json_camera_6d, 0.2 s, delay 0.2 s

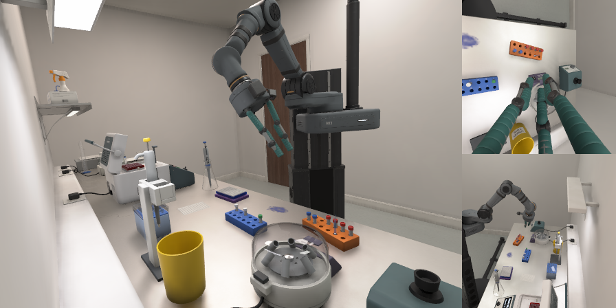R 137 -11 625, 51 85 -12, 82 -53 -22, 24. Base. Camera 364, -8 -98 -17
{"arm": {"position": [0.137, -0.011, 0.625], "rotation": [0.255, -0.014, 0.967, 0.821, -0.526, -0.224], "gripper": 0.024}, "base": [0.000, 0.000, 0.000]}

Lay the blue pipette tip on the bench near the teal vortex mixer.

{"arm": {"position": [0.157, 0.013, 0.618], "rotation": [-0.024, 0.092, 0.995, 0.838, -0.541, 0.070], "gripper": 0.024}, "base": [0.000, 0.000, 0.000]}
